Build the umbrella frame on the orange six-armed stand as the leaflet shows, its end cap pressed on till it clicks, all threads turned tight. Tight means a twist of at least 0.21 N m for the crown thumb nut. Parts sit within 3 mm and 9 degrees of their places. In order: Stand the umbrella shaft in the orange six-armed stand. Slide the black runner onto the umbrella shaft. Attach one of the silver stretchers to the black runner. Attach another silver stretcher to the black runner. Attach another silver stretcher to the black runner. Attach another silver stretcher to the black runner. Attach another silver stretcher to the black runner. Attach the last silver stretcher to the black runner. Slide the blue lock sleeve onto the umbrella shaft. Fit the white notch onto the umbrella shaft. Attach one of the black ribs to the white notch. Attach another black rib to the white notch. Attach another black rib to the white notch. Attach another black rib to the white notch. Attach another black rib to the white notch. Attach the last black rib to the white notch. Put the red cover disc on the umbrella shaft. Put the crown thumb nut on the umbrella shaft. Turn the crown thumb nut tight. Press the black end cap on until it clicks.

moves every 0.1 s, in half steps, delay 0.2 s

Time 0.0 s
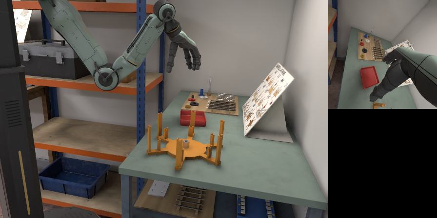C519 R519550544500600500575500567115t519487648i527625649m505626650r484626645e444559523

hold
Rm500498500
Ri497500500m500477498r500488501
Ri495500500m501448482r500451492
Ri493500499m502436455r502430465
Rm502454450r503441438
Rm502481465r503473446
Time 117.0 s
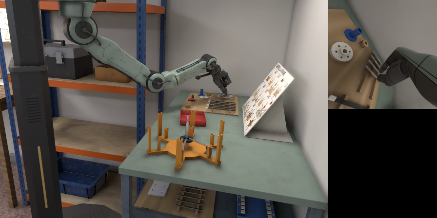C519 R594601641551586497529487595000t519543648i522570651m508553590r487548580e488573571

R502538500
R500530500
R498518500
R500504500
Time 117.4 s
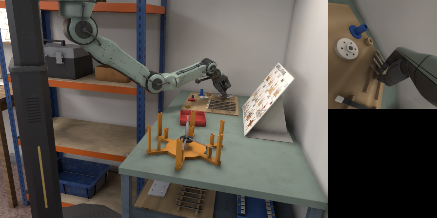C519 R594608641551586496529487595000t519543648i522570651m508553590r487548580e487574570

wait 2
Rt500503500i500495500
Rt500505500i500494500
Ri501493499
Rt501502499
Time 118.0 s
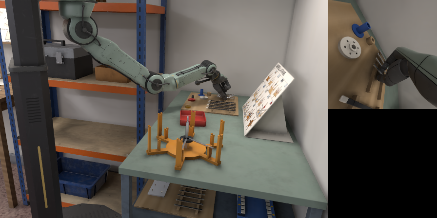C519 R594609641551586497529487595000t519544649i522568651m508553590r487548580e487574570

Rt501507497i501491496m500500498r500500498
Rt502512495i502487495m500500496r500500496
Rt502514495i502487495
Rt502513496m500500496r500500496
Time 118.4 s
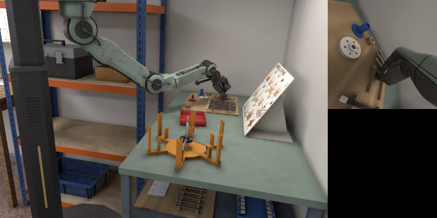C519 R594609641551586497529487595000t519544649i522565651m508553589r487549579e487574570

Rm500500496r500500497
Rr500500497
R500496500m500500496r500501497
R500490500
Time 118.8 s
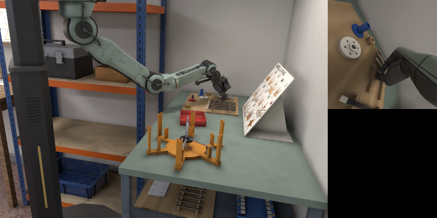C519 R594609641551586497529487595000t519545648i522565650m508553584r487549574e487574570

R500484500m501500496r500501497
R500478500
R500474500m500500497r500501497
R500472500
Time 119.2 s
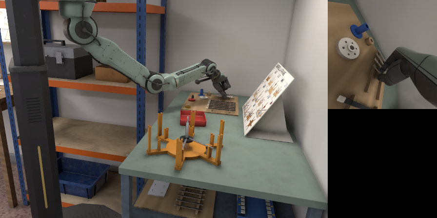C519 R594606641551586497529487595000t519545648i522565650m508553579r487550570e487574570

R500476500m500501498r500501498
R500484500
R500492500
R500496500
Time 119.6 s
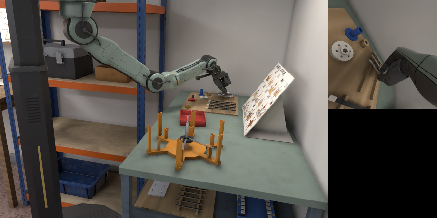C519 R594601641551586497529487595000t519545648i522565650m508553576r487551568e488572571

hold
hold
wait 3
R496482492500502500500
R495464482500506498500
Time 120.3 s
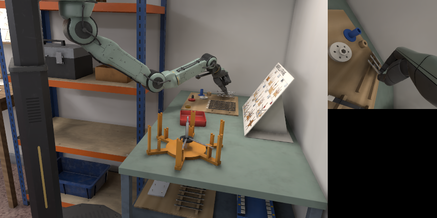C519 R594600641551586497529487595000t519545648i522565650m508554576r487551567e488572571

R487462462500512494500
R480470439500518492500
R474476419500520492500
R471482405502518494500
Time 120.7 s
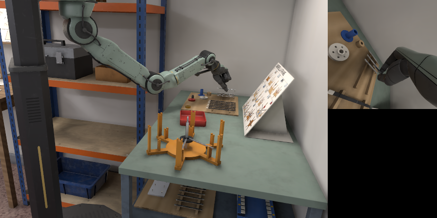C519 R592593635553584493535485593000t519545648i522565650m508554576r487551567e484579568

R467484393504516496500
R464482385506514496500
R460480383506512498500
R458478383506508500500
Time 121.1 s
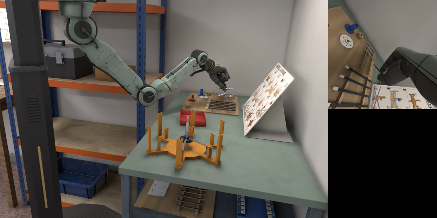C519 R585588613556582489545480587000t519545648i522565650m508554576r487551567e475591557

R458476385508506502500
R456478385508504502500
R452478382506502504500
R448478384506502504500
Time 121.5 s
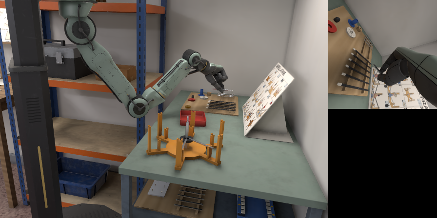C519 R575583587557582492550474583000t519545648i522565650m508554576r487551567e468599544

R445478388506502504500
R445480388504502506500
R443484388502502508500
R439486390502502508500
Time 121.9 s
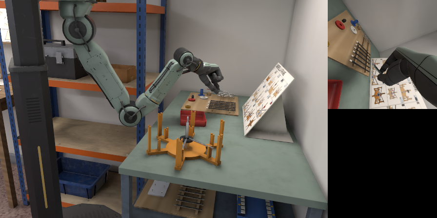C519 R564579565556583495551470581000t519545648i522565650m508554576r487551567e464603534

R437490392500504506500
R435492392500506506500
R433498394498508508500
R433502396496508508500
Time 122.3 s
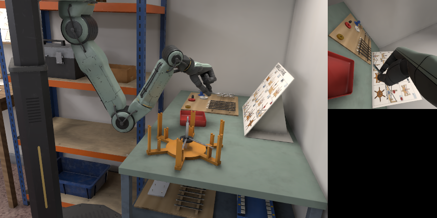C519 R550576541553585496553471579000t519545648i522565650m508554576r487551567e459605523

R431508398494510508500
R429516400492512508500
R429524404490512506500
R429532406490514506500
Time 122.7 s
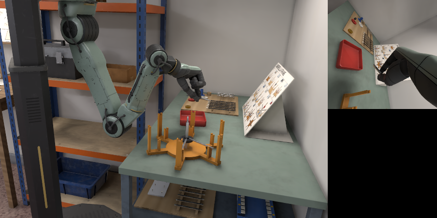C519 R532577515549587490561475576000t519545648i522565650m508554576r487551567e450608512

R435542416490516508500
R444550430490514506500t503513496i502488496r500501500
R458554447490512506500
R471554463492510504500
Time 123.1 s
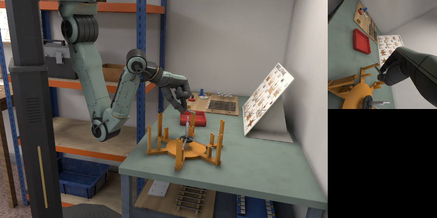C519 R517585496544587479569482570000t519545648i522565650m508554576r487551567e437611512

R483550479
R492540492498502502500
R498524498
hold
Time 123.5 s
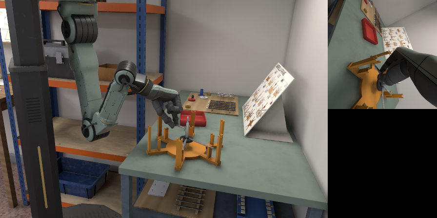C519 R511596489541587474573486567000t520546648i522566651m508554576r487552567e427614518

hold
hold
hold
R500500500
hold
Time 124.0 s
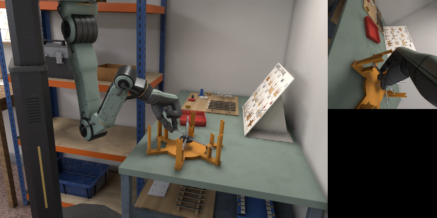C519 R511598489541587473573487567000t520546648i522566651m508554576r487552567e427614519

hold
R500502498498502500500
R498506498496504500500
R498506500
R500504500
R500504500
R500504500
